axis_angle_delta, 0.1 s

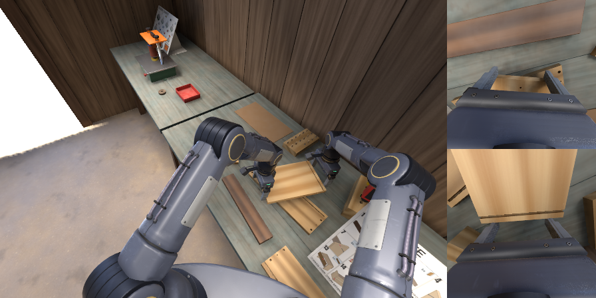R 646 -289 61, 1 -3 -100, 92 40 0, 100. L 536 -38 56, -2 4 -100, 92 40 0, 100. Base. Head 12 49. Camera 51 14 839, 64 14 -76, 21 -98 0

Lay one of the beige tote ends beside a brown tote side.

right position: -0.5 1.4 -2.2; rotation: 0.88 0.35 0.33 2.1; gripper: 9.9
left position: 0.5 -1.2 -1.7; rotation: -0.87 -0.48 0.10 2.3; gripper: 10.0
base: 0.0 0.0 0.0
